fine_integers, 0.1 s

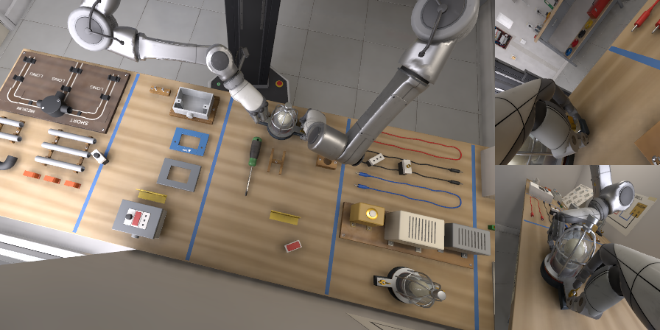R 464 14 892, 8 23 -97, 74 63 21, 6, tips 16 34 134, 17 66 136, 6 47 81, -11 43 72. L 517 166 866, -8 -23 -97, 95 -32 0, 11, tips 15 -31 133, 17 -68 135, 7 -49 68, -11 -46 60. Base. Camera 865 -52 1675, -27 2 -96, 2 100 2
46396,1363,89213,-12804,-28183,-3851,647,1581,3401,13441,1654,6644,13570,634,4692,8077,-1065,4316,7179,51723,16632,86617,24213,17396,-3001,1111,1546,-3131,13338,1666,-6837,13462,721,-4887,6751,-1091,-4630,6008,0,0,0

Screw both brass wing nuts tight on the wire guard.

46468,1364,89251,-12808,-28155,-3842,0,1880,4952,13001,1483,6237,13457,626,4677,8070,-1065,4318,7205,51670,16670,86526,24210,17400,-3004,0,1796,-6681,11738,2378,-3292,11713,717,-4868,6818,-1088,-4550,6075,0,2,1
